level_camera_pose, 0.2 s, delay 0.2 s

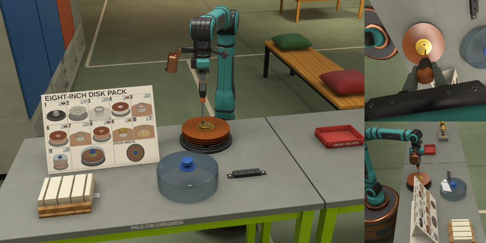R 61 563 1358, -1 100 0, 0 0 -100, 31. Base. Camera 814, -2 47 88, 100 3 0
R515641589499600500500500400031 B500500500

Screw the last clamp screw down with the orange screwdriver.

R515642589499600501413500450021
